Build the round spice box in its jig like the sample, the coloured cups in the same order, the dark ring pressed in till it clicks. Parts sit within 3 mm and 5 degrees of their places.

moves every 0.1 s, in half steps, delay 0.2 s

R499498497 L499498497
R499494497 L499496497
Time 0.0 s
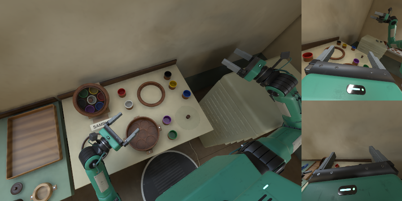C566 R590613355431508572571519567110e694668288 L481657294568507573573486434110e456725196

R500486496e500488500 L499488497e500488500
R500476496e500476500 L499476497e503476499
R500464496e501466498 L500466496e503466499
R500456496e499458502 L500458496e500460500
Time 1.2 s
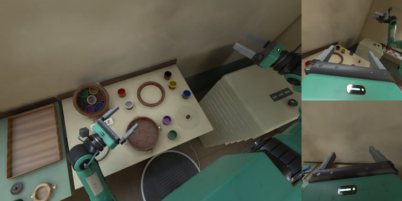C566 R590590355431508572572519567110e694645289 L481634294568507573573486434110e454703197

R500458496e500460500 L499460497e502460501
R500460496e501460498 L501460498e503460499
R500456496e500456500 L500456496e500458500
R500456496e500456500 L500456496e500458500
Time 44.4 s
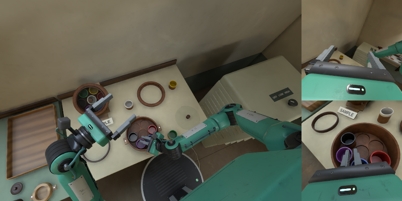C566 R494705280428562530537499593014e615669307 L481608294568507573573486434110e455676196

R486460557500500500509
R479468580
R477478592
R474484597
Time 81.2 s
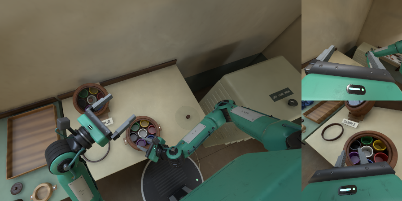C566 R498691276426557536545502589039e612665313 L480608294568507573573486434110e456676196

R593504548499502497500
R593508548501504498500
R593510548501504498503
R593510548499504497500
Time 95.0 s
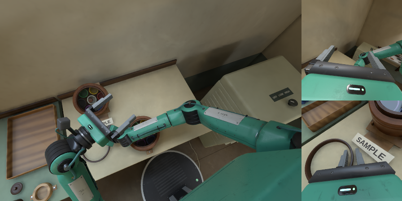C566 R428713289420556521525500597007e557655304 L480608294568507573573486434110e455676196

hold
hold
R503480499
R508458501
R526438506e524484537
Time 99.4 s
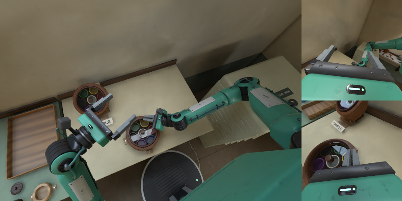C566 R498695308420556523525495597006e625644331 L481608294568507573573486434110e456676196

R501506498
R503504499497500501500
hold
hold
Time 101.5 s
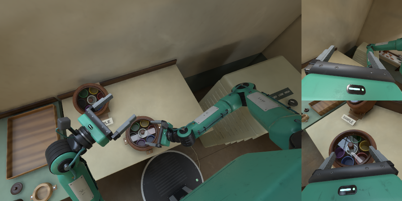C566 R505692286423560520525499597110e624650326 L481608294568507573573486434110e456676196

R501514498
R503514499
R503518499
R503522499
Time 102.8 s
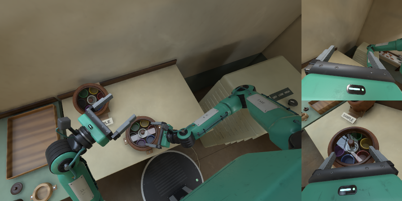C566 R505693286422560520525500597110e624650326 L480608294568507573573486434110e455676196

R518402492501500503500
R520414493501500503500
R522432494501500503500
R517450494501500503500
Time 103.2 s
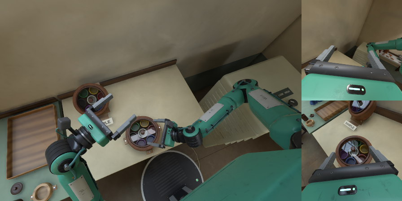C566 R508672285422559521525500597110e624643331 L481608294568507573573486434110e456676196

R513468494
R508484497
hold
R501498498
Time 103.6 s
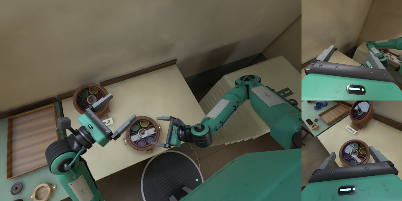C566 R512663284421558521525499597110e625641333 L481608294568507573573486434110e456676196

hold
hold
hold
hold
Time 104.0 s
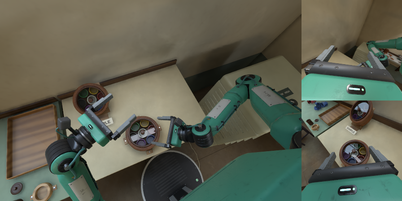C566 R512663284421558521525499597110e625641333 L481608294568507573573486434110e456676196

hold
hold
hold
hold
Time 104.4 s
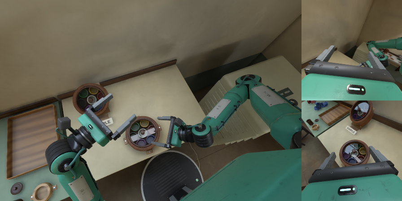C566 R512663284421558521525499597110e625641333 L481608294568507573573486434110e456676196

done
